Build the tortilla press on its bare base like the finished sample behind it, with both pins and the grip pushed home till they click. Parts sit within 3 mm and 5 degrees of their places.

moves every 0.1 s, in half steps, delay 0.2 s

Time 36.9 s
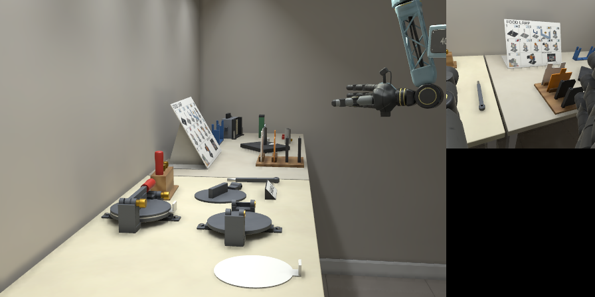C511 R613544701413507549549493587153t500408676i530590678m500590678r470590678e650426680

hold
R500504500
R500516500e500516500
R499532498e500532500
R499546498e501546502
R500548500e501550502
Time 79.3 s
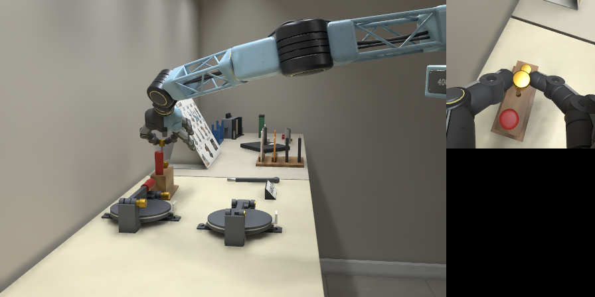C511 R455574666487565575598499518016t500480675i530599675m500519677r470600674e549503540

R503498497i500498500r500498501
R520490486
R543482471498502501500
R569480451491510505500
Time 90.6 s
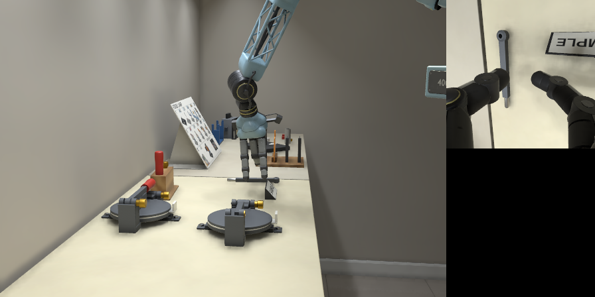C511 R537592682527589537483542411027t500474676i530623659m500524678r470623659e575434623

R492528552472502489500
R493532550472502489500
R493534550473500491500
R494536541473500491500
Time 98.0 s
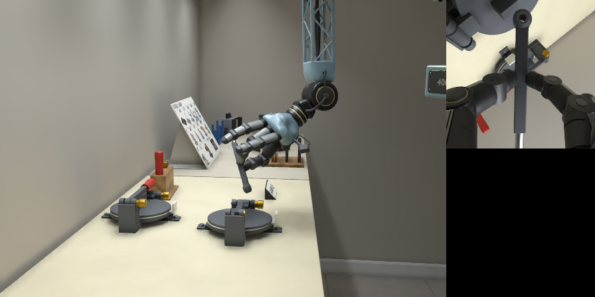C511 R520578589423560478470435431009t500484675i530608670m500516677r470595676e578419611

R495508446466508536500e469626550
R493514436469508533500e463628527
R492520428473506529500e463630514
R493526436484504519500e479610518
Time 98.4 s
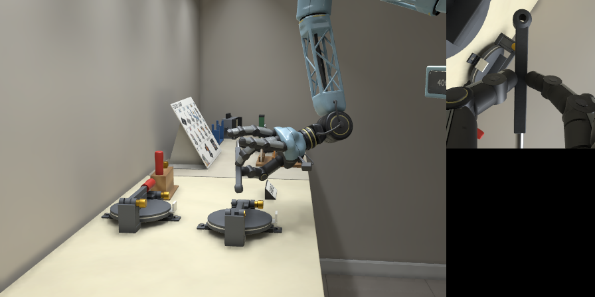C511 R519578577409530472486413452009t500484675i530608670m500515677r470595676e572442624

R496526455493502509500e490574512
R499518475
R500510483498500501500
hold
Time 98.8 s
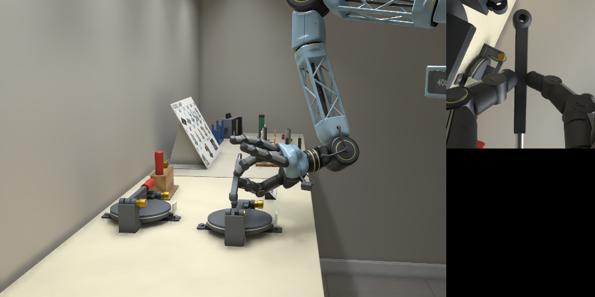C511 R517583566405516472495408462009t500484675i530608670m500515677r470595676e566464627

hold
hold
hold
R501504497
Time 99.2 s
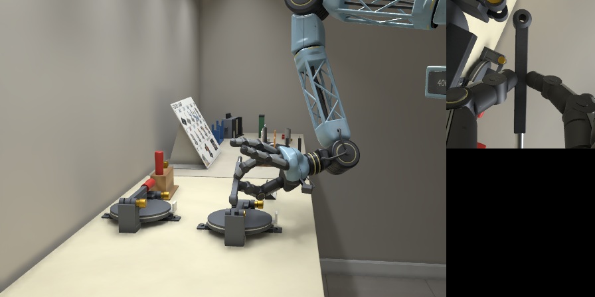C511 R517584564405516472495407462009t500484675i530608670m500515677r470595676e566467626

R504510499501500502500
R506514498
R506518498499500503500
R503522497
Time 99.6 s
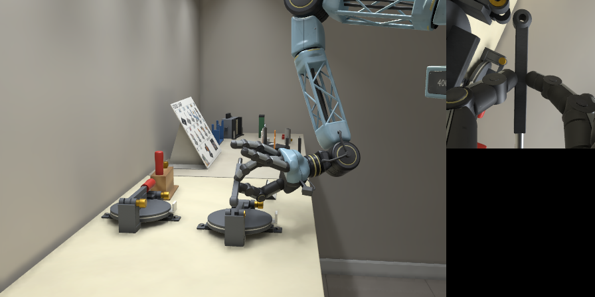C511 R517586564405516472496408462009t500484675i530608670m500515677r470595676e565468626

R502524499m500453469
R500520500
R500516500e493512494
R502512499
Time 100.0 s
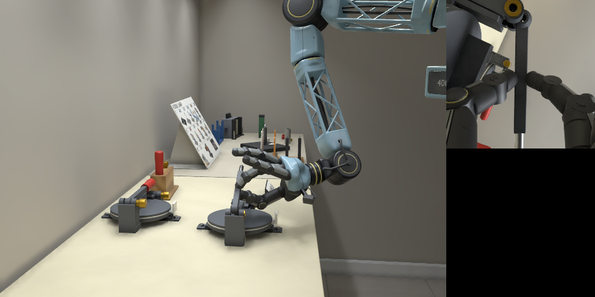C511 R518591564405515472497407463009t500484675i530608670m500515677r470595676e565474627

R501510497
hold
hold
R500498500
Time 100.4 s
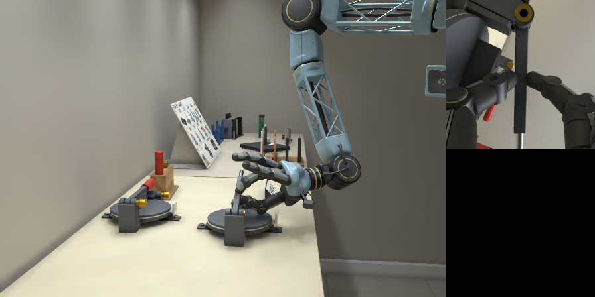C511 R518593563405515472497407463009t500484675i530608670m500515677r470595676e564477626

hold
Rt500523489m500462478
Rt500508497m500486495
Rt500499500m500500501
Rm500501500
Rt500500499
Rm500501499
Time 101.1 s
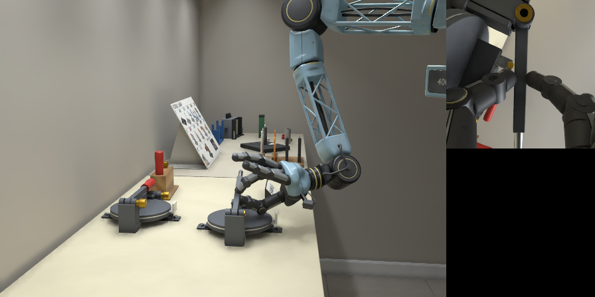C511 R518593564405515472497407463012t500482675i530608670m500516678r470595676e564477626

Rt500499499m500503499
Rt500499499m500503500
hold
hold
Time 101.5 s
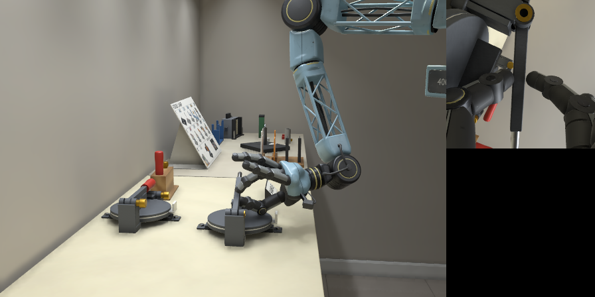C511 R518593564405515472497407463016t500479675i530608670m500518677r470595676e564477626

hold
R500496500500500494500t500503499
R502496499500500487500t500502499i500503498m500502500r500505498
R504496499497500482500t500501499i500508494m500503500r500517491
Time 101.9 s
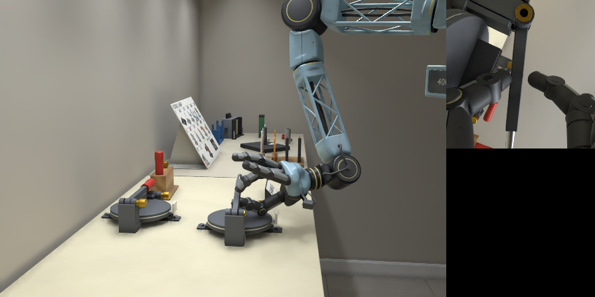C511 R518593564405515472497407463020t500476675i530608670m500520677r470595676e564477626

R506498498495500476500t500499500i500511492m500503501r500520489
R503498501497500474500t500499500i500510492m500503501r500518488
R502500499498498471500t500499500i500506495r500513490e508434486
R502502499496498472500i500505496r500509493
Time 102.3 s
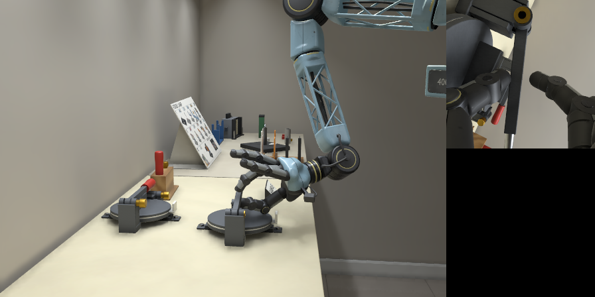C511 R518593563408526472485408465024t500475675i530613667m500522677r470609669e565469626

R500504500496500472500t500499500i500505496m500502500r500506495
R498506501497500474500
R496508500497500474500t500497501i500505495
R496510500497500474500i500505496r500504496
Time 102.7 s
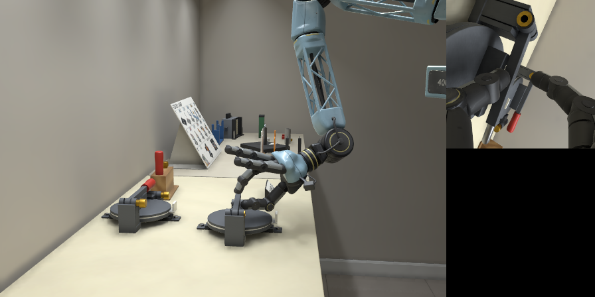C511 R519594563416545470465412467027t500475675i530619662m500524678r470623658e567453624

R496512500497500475500t500493502i500505496r500505496e503460480
R497512499497500482500t500491503
R497512497500500487500t500488504i500503497r500503497
Rt500485504i500501499r500500499
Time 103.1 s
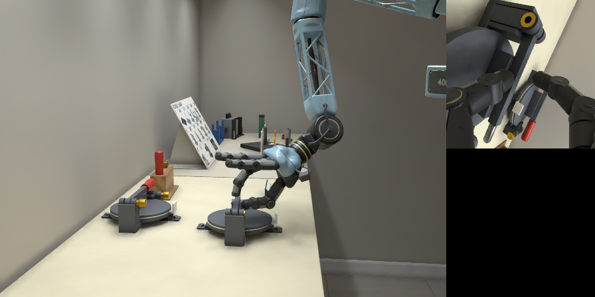C511 R518595564424557470451418469022t500480673i530622659m500525678r470622659e569446621

R499510496499498496500t500482505
Rt500480505
Rt500478506r500501500
R501510497t500476506
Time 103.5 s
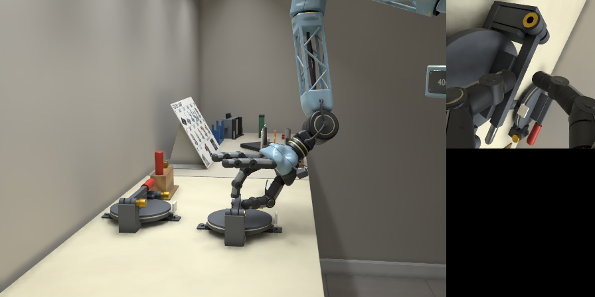C511 R518596564427561469447421469020t500482672i530625657m500525678r470624657e569443620

R507506495499500498500t500475507
R513500495498500494500t500473507
R519486495t500472506
R520466497499498498500t500491501
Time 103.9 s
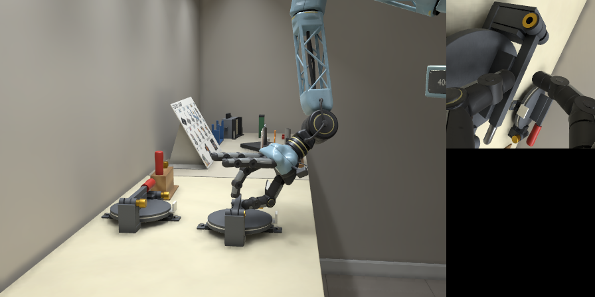C511 R518596563428562469446422469022t500480673i530625657m500525678r470625656e569442619

R512448508507492502500t500510498
R496442523518482508500t500512497m500503500
R467446549533470513500
R446456573543460518500
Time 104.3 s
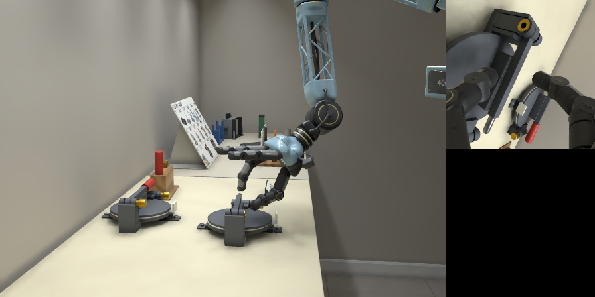C511 R522589564430564469446423466042t500461678i530625657m500525678r470625657e573434619

R438466591549452522500
R442474603554450525500e514474493
R451480608558446525500e507482491
R457484608561444526500t500501500e502492495
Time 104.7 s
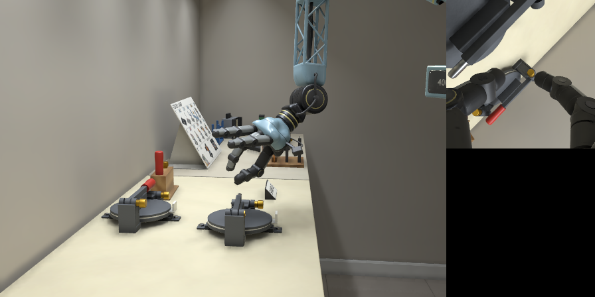C511 R511579581430564467475435428037t500468676i530625657m500528678r470625657e579421616

R460488609562444528500e500500500
R456492610559446527500e495512504
R451494608549456522500e493520509
R445496606536468516500e492528518
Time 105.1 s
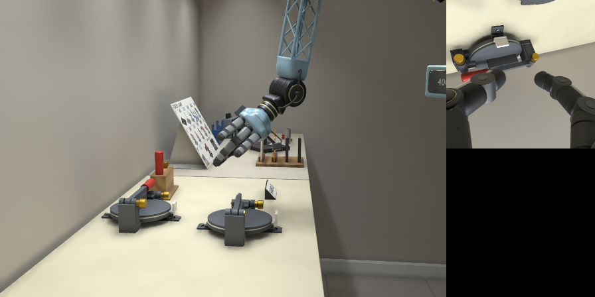C511 R503576601431564466517469407036t500469676i530625657m500528678r470625657e579420615

R441498605521482509500e493534526
R439500606508494505500e492540531
R439502606503500501500e490548529
R438504602e487554528
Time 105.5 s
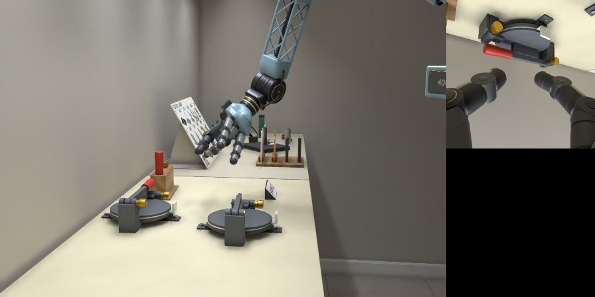C511 R491575624432565466544498410036t500469676i530625657m500528678r470625657e578426619

R438506602e485562529
R436510603e484572532
R436514603e483580530
R437518600e484592532
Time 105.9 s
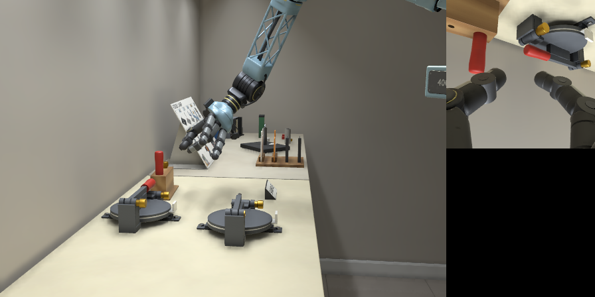C511 R477576647432565465545499411036t500469676i530625657m500528678r470625657e575438625

R442526592e486598526
R446532584
R458534565
R473532542
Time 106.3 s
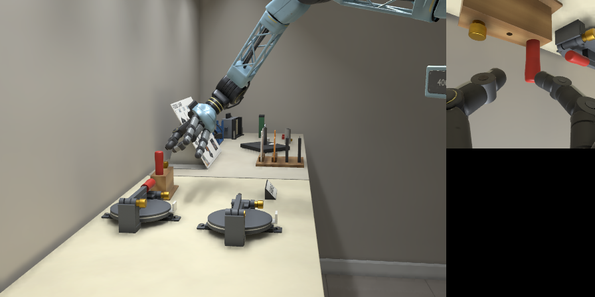C511 R464581669433565465545499411036t500469676i530625657m500528678r470625657e571457632

R485522523
R492512512
R495506504
hold
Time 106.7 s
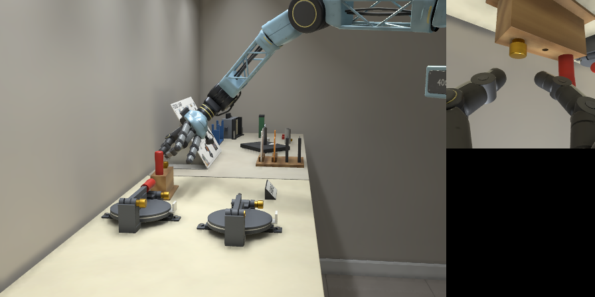C511 R457587679432565466544499410036t500469676i530625657m500528678r470625657e571476636

hold
R500498500
hold
R502508499
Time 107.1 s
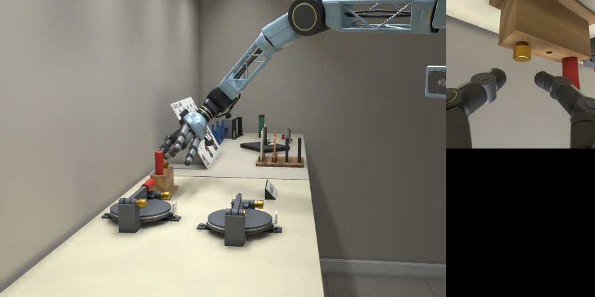C511 R457588680431565466544499410036t500469676i530625657m500528678r470625657e571476636

R501516497
R502524499
R500528500
R502526499
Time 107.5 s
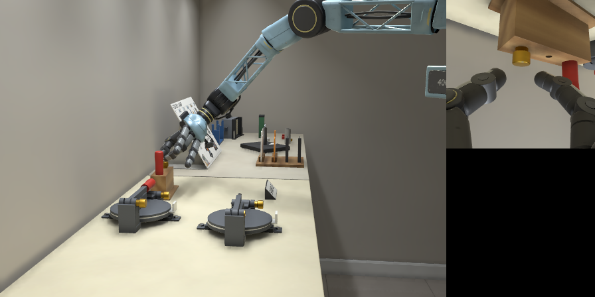C511 R457590680431565466544499410036t500469676i530625657m500528678r470625657e571477636

R502520499
R500510500
hold
hold
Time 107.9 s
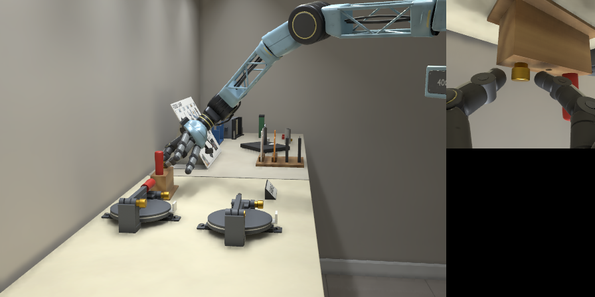C511 R457595680432565466544499410036t500469676i530625657m500528678r470625657e571482637

Rt500501500m500499500
Rt500505500m500495500
Rt500508500m500492500
Rt500511500m500490500
Rt500505500m500495500
Rm500499500
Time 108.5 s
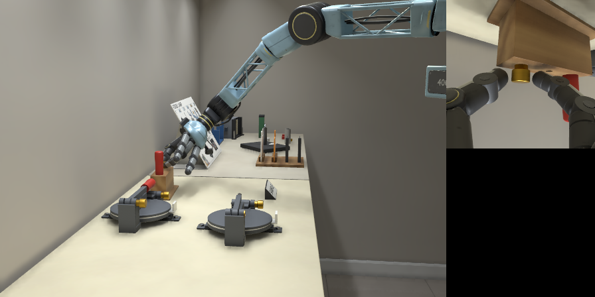C511 R457595680431565466544499410028t500473676i530625657m500524678r470625657e571483637

Rt500510496i500497502m500483493r500498501
Rt500522490i500493506m500465482r500495504
Rt500533482i500493506m500452469r500493506
R500494500i500492506r500492506
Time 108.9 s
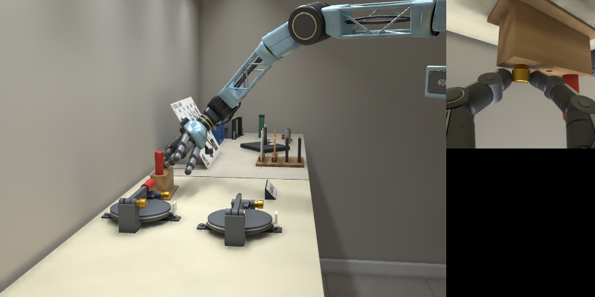C511 R457595680431565466544499410019t500478676i530624658m500520678r470624658e571483637

R500486500i500492506m500452470r500492506
R502472499t500531484i500492506r500492506
R502458499i500492505r500492505
R500448500i500492505r500492505
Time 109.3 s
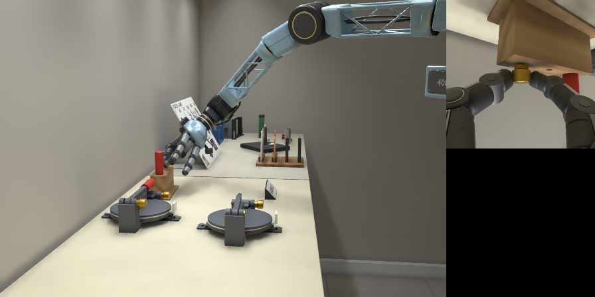C511 R457595680431565466544499410016t500480674i530614665m500519677r470615665e571482637

R500446500i500492505r500492505
R500452500i500492505r500492505
R500462500i500493503r500493504
R501478497
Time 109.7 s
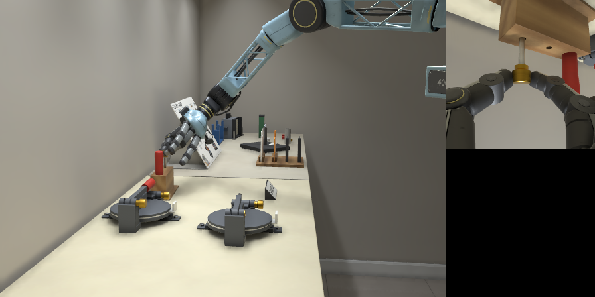C511 R457585680431564467543500410016t500480674i530605672m500519677r470605671e571473636

Ri500497501
Ri500497501r500498501
hold
hold
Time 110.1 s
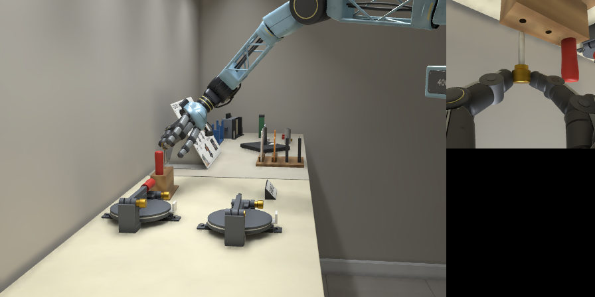C511 R457579680431565466544499410016t500480674i530597675m500519677r470599675e572468636

R508490486515490499500e489472476
R519480470532480494500
R530474442550466490500
R542476424563456487500
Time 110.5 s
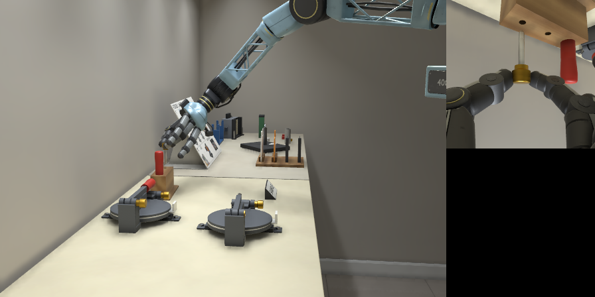C511 R458579679433566467546503411016t500480674i530595676m500519677r470597676e571466634

R548480412571448484500
R556486403574442481500
R560492397573440479500
R562498396571438478500
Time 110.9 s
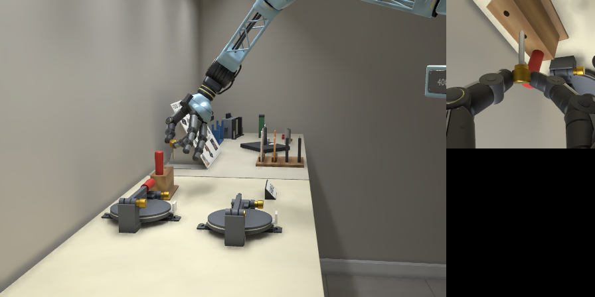C511 R466575665446582481571532437016t500480674i530595676m500519677r470597676e566444615

R563502393566436477500
R565504393564434476500
R567506392558434478500
R568510389555434482500
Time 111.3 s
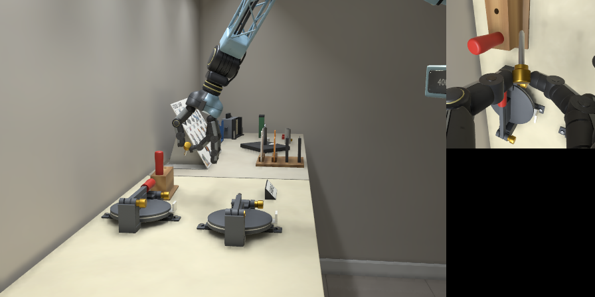C511 R480575644461592506592539496016t500480674i530595676m500519677r470597676e565425589

R569514393549436484500
R569516393546436487500
R569516393543434490500e515478467
R568516396538436494500
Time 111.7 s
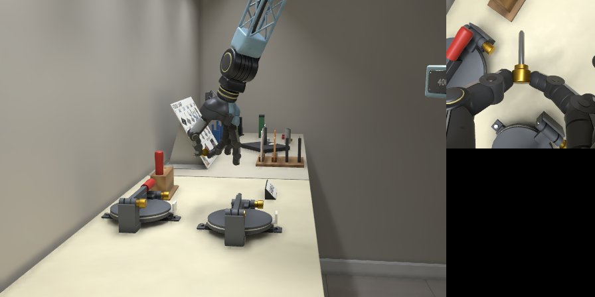C511 R494576621465590526583517553016t500480674i530595676m500519677r470597676e569415571

R568518396533438498500
R566520396530438501500
R564522397526446505500
R564524397520456508500
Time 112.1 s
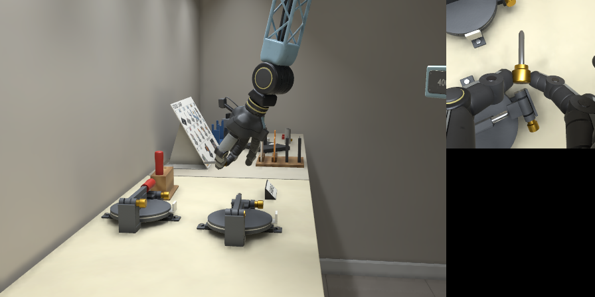C511 R508580599454583532549493587016t500480674i530595676m500519677r470597676e571411566

R564526397513470506500e481530439
R562526398506484504500e485532425
R560528399
R558532397
